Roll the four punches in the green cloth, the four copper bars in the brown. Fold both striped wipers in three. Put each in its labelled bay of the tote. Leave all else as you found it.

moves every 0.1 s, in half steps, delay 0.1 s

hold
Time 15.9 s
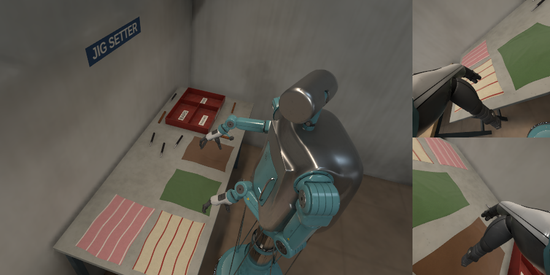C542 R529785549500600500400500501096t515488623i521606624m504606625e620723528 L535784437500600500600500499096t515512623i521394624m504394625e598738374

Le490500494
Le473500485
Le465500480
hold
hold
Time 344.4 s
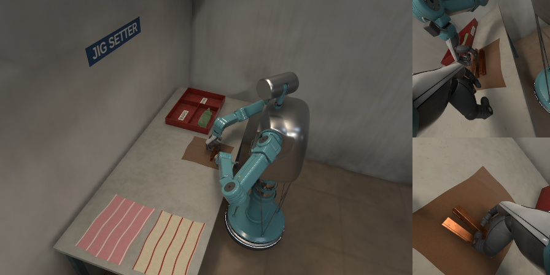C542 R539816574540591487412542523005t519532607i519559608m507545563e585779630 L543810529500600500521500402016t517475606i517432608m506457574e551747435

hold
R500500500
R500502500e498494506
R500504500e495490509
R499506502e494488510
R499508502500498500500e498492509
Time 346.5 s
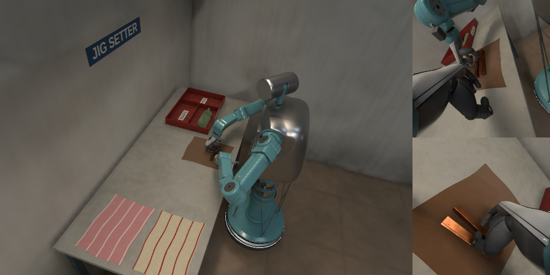C542 R539820574541591488412542521005t519532607i519559608m507545563e585777632 L543810529500600500522500402016t517475606i517432608m506457574e551747435

Rt500499500i500501500
Rt500498500i500502500
Rt500497501i500503500
Rt500496501i500503500
Rt499495500i499507501m500499504
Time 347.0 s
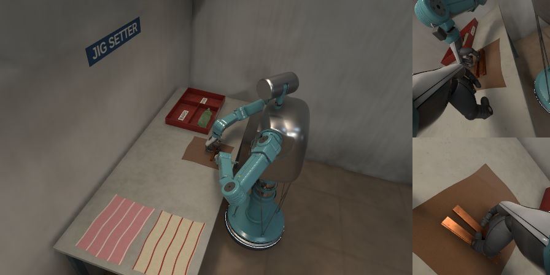C542 R539820574541591488412542521009t519530608i519561607m507545563e585777632 L543810529500600500522500402016t517475606i517432608m506457574e551747435

Rt498496499i498507501m500498507
Rt498497499i498506501m500498507
Ri498506501m500500506
Rt499500500i499501500m500500504
R500498500t499499500m500500503
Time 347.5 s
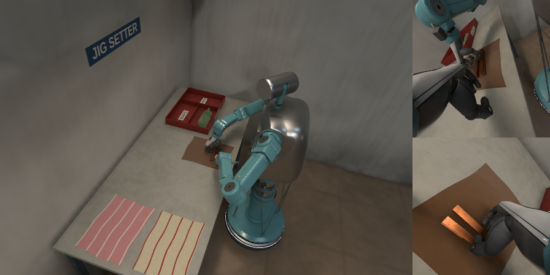C542 R539820574541591488412542521016t517525606i517569608m507543572e585777632 L543810529500600500522500402016t517475606i517432608m506457574e551747435

R500494500i500499500
R500488500t500499500
R499480502
R500474503t501500500
R502468510
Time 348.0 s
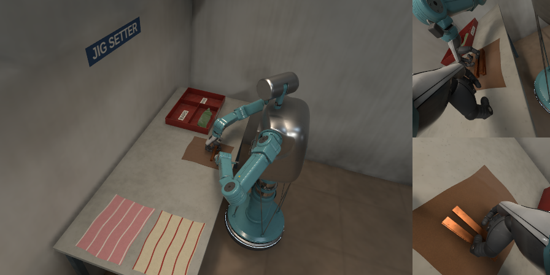C542 R539817574541591488412542521016t517525606i517568608m507543574e585777633 L543810529500600500522500402016t517475606i517432608m506457574e551747435

R504468514
R504478511
hold
hold
Rm500500501
hold
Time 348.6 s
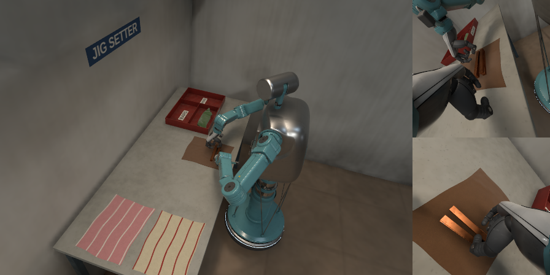C542 R540812576541591488412542521016t517525606i517568608m507543574e584775634 L543810529500600500522500402016t517475606i517432608m506457574e551747435

R500500500502500501500
R501500498502500504500
R503498497504502511500
R505496494506502518500
R505496491506500524500
R506496490507500525500
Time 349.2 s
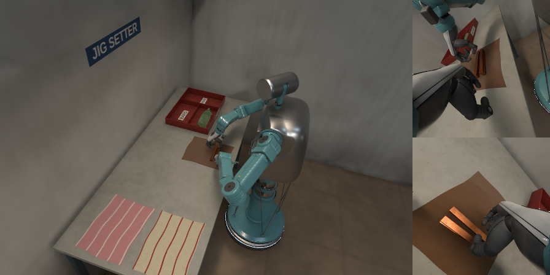C542 R540812575532594491409533523016t517525606i517568608m507543575e585776635 L543810529500600500522500402016t517475606i517432608m506457574e551747435

R508498491507500525500
R508498491507502525500
R505498491507502525500
R505496491509500523500
R505496491507500519500
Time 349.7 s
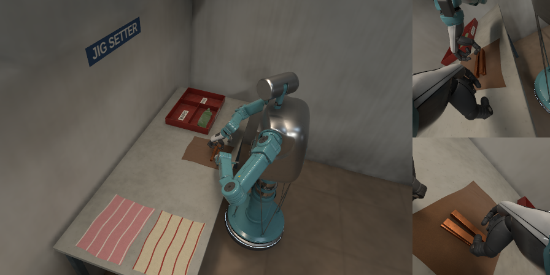C542 R541811573509600497404510525016t517525606i517568608m507543575e587778635 L543810529500600500522500402016t517475606i517432608m506457574e551747435

R502498494505500515500
R503500497
R501500498500500503500e497496503
R500500500
hold
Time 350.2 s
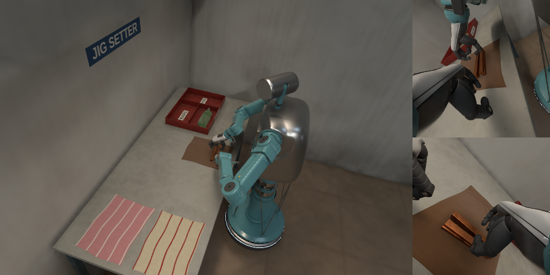C542 R541811572500600500403500526016t517525606i517568608m507543575e587778634 L543810529500600500522500402016t517475606i517432608m506457574e551747435

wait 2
Rt500498504i499504506m499500504
Rt501490514i500515515m499504521
Rt500475517i500528516m498526542
Rt499472512i503530508m498548543
Rt500475504i505519502m499556527
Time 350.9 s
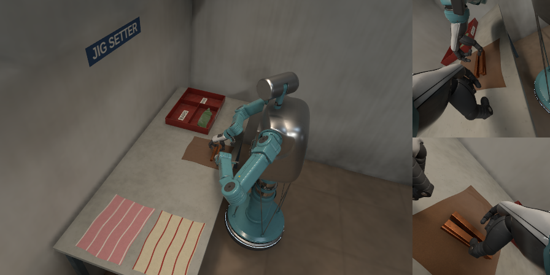C542 R541811572500600500403500526038t518514620i516586623m505548599e587778635 L543810529500600500522500402016t517475606i517432608m506457574e551747435

Rt499487499
Rt498494499i502503500m500518500
Rt498498499m500507499
hold
Lt500500501i500499502m500500501
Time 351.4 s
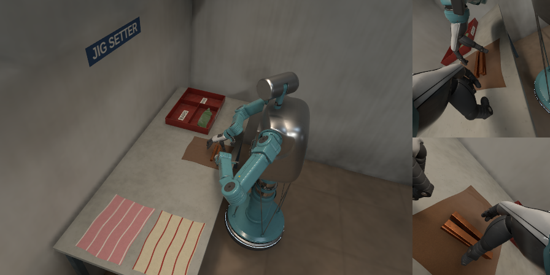C542 R541811572500600500403500526096t516489624i521606624m504605625e587778635 L543810529500600500522500402016t517475606i517432608m506457574e551747435

Lt501505508i499491510m499499510
Lt502515516i500477517m498487533
Lt499530516i502470514m498457547
Lt499528509i504477506m499443538
Lt498520500i504490500m500451516
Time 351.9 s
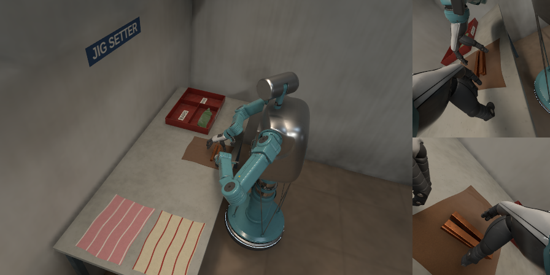C542 R541811572500600500403500526096t515488623i521604625m504606625e587778635 L543810529500600500522500402051t519491623i517407625m504443609e551747435

Lt498509498i503495499
Lm500491499
Li501498499
Lt499501500
R498502499t500503501i500499500m500497500 L502500501500502500500t500498501i500501500m500502500
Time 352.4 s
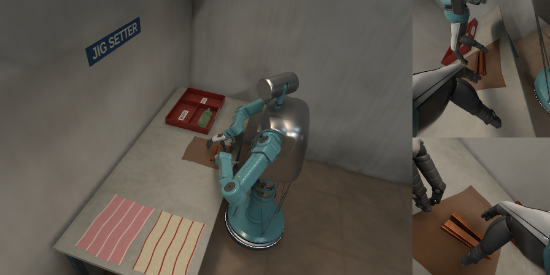C542 R541811572500600500403500525096t515488623i521604625m504606625e587778635 L543810529500600500522500402096t516512623i521396625m504394626e551747435

R500506497 L506502502500508500500i500499500
R500508497t500505501i500497500m500495500 L509504505501512498500t500495501i500501500m500505500
R500510497t500507502i500501500m500499501 L512504508501512498500i500499500m500502500
R500512500t500504500m500498500 L513502509500512500500t500493502i500503501m500503500
R500514500t500503500i501501499m500496500 L515504510500512500500t500496500i500499499m500504500
